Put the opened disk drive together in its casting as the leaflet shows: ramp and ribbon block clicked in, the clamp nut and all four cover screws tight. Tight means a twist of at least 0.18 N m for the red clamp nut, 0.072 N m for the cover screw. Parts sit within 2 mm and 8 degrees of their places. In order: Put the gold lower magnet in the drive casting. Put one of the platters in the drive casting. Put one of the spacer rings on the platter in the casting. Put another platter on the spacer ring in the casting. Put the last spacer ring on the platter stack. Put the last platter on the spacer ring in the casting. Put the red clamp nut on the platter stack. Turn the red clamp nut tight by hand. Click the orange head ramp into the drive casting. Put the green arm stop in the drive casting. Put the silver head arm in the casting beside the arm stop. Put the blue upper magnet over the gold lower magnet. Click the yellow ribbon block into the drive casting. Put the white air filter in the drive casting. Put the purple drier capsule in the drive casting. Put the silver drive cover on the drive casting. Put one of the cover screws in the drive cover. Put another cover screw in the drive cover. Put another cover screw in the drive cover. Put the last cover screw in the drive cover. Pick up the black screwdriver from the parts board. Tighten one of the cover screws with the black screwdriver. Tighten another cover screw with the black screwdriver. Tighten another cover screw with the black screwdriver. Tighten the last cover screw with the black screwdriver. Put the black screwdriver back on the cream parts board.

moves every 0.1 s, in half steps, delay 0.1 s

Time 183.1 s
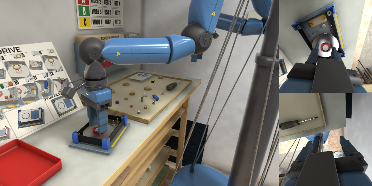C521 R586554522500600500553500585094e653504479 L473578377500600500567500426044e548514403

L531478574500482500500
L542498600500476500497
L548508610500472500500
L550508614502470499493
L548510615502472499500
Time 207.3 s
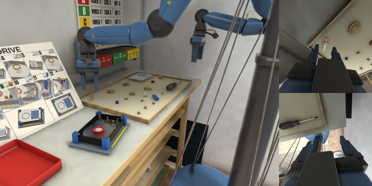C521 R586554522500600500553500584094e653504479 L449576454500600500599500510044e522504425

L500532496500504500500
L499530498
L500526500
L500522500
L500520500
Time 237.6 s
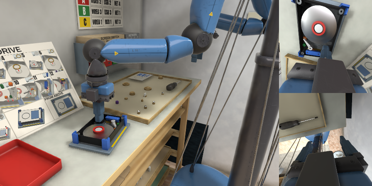C521 R586554522500600500553500584094e653504479 L471582394500600500404499528000e549514406

L500514500
hold
hold
L500508500
L500504500
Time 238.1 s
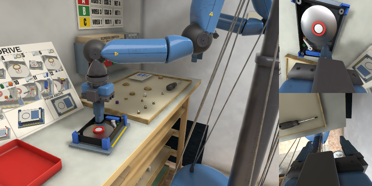C521 R586554522500600500553500585094e653504479 L471582394499600500404499528000e549514406

L500498500
L500496500
hold
hold
hold
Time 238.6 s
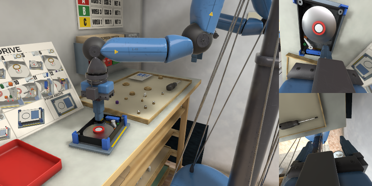C521 R586554522500600500553500584094e652504479 L471580394499600500404499528000e549514406

hold
L500492500
L502478504500502500514
L514470522500516500508
L531470547499534498519
L547484575499554498500
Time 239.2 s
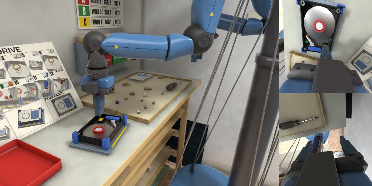C521 R586554522500600500553500584094e652504479 L471575396499600500406499533000e551515407

L559500598500570500518
L566508606500576500500
L566508606502578499516
L566510606502578499500
L566510606502578499500
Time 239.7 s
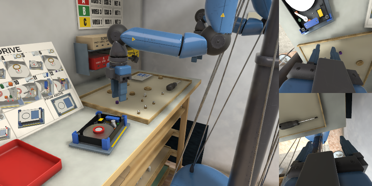C521 R586554522500600500553500584094e653504479 L487572421500600499443500582044e566515408

L566510606502578499500
L564508607502578499500
L562508603502574499500
L558510594502568499506
L547512577502558499500
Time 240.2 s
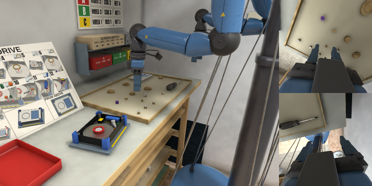C521 R586554522500600500553500585094e652504479 L504572450499600499512501599043e569515404

L534516557502544499500
L519524533501524497500
L506528512502508499506
L502522504502500499497
hold
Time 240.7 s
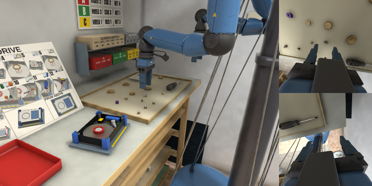C521 R586554522500600500553500585094e653504479 L512575463500600500544500590049e567515405

hold
hold
hold
L504518498500504500480
L507528496500508500500
L507530496500508500500
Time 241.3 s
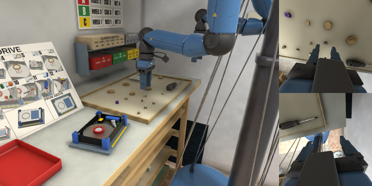C521 R586554522500600500553500584094e653504479 L512576463500600500545500589033e567515404

L504528498500506500500
L502528499500504500500
L501526502
L500524500
L500522500
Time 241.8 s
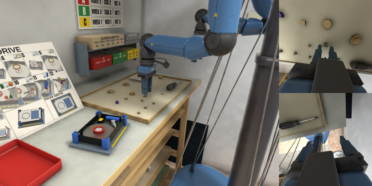C521 R586554522500600500553500585094e653504479 L513582462500600500549500587026e567515404

hold
hold
hold
L500508500500500500481
hold
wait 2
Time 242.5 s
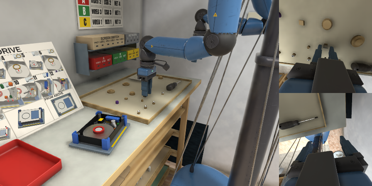C521 R586554522500600500553500585094e653504479 L513584463500600500549500587026e567515404

hold
hold
hold
hold
L500492500
L499476498
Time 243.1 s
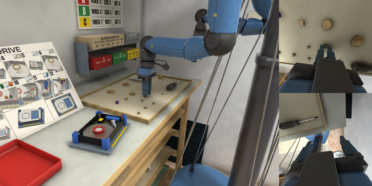C521 R586554522500600500553500585094e653504479 L513584463500600500549500587015e567515404

L494458489
L485448476500498500500
L465466446500494500500
L447492415497492499500
L437506400497492499500
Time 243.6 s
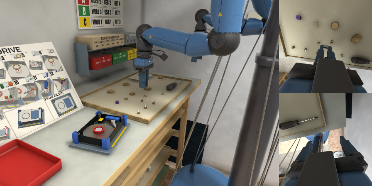C521 R586554522500600500553500585094e652504479 L508572454500600501547499588015e569515403

L432508395498490501500
L433508393499490503500
L433508393498490501500
L432508394498490501500
L432510394496490502500
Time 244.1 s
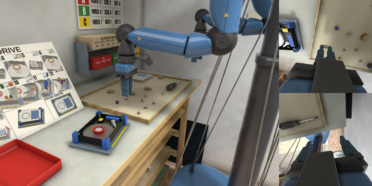C521 R586554522500600500553500584094e652504479 L490572425501600501538498592015e569515407

L433510393496492502500
L434508394498492501500
L439508403498492501500
L448508417497492499500
L462508439497494499500
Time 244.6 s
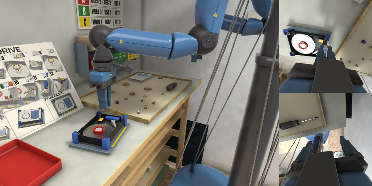C521 R586554522500600500553500584094e653504478 L473572398500600501531499595015e554515408

L474510459498496501500
L486516478
L495520491
L499516498
hold
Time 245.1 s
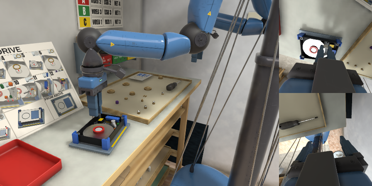C521 R586554522500600500553500585094e652504479 L469574390500600500529500596015e547514405

hold
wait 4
L500514500500502500500
L500520500500504500500
L500524500500506500500
L500526500500506500500
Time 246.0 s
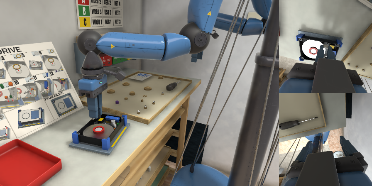C521 R586554522500600500553500585094e653504479 L469576390500600500531500595015e547514405

L500524500500504500500
L500520500500504500500
L500514500
hold
L500508500
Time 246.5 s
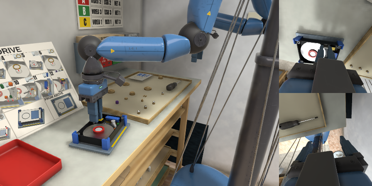C521 R586554522500600500553500585094e653504479 L469579390500600500534500594015e547514405

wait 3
L500508500
L500512500
L500514500
L500516500
L500516500
L500516500
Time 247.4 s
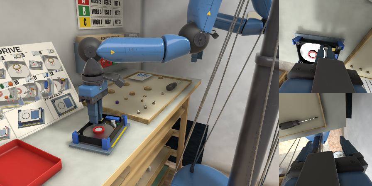C521 R586554522500600500553500585094e653504479 L469581390500600500534500594015e546514405

hold
hold
L500510500500502500514
L500510500500502500504
L501510502500500500500
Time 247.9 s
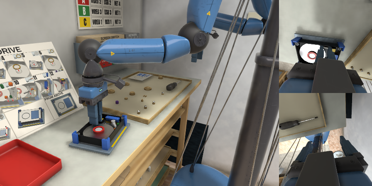C521 R586554522500600500553500585094e653504479 L468582390500600500534500594015e546514405

hold
L500508500
hold
hold
hold
L500492500
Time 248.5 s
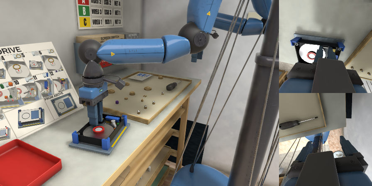C521 R586554522500600500553500585094e653504479 L469582390500600500534500594019e546514405

L501476502500498500505
L503464519500492500500
L507462544500486500515
L514478579500474500500
L520498609500462500510
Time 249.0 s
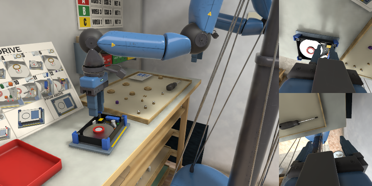C521 R586554522500600500553500584094e653504479 L469573394500600500529500596034e548514406

L522506621500458500500
L523508623502456499500
L522508617502458499500
L519510607502462499500
L516514588503468501500
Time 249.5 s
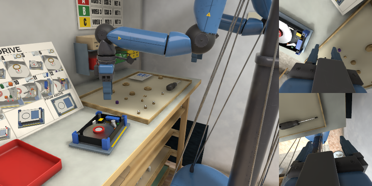C521 R586554522500600500553500585094e653504479 L475572426500600499491501600044e553515411

L512516566503476501500
L505522536502486499500
L500526513
L501522502
hold
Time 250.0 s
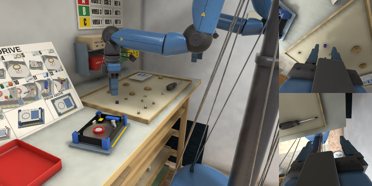C521 R586554522500600500553500585094e653504479 L477575441500600500472500596044e552515413

hold
hold
hold
L503520501500500500482
L505532502500500500480
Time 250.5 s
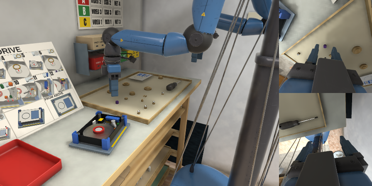C521 R586554522500600500553500584094e653504479 L477576441500600500472500596044e552515413

L507536501
L507534501
L503532501
L503528501
L500524500
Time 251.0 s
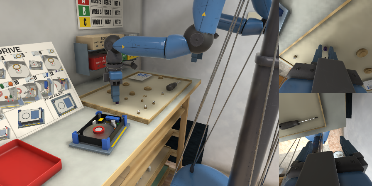C521 R586554522500600500553500585094e653504479 L479583441500600500473500596024e552515413

L500522500
hold
L500510500
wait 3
L500508500500500500483
hold
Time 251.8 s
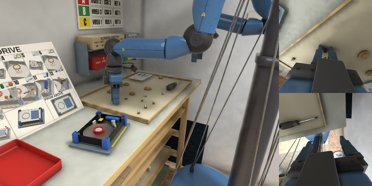C521 R586554522500600500553500585094e653504479 L479586441500600500473500596024e552515413

hold
L500506500
hold
hold
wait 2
L500494500
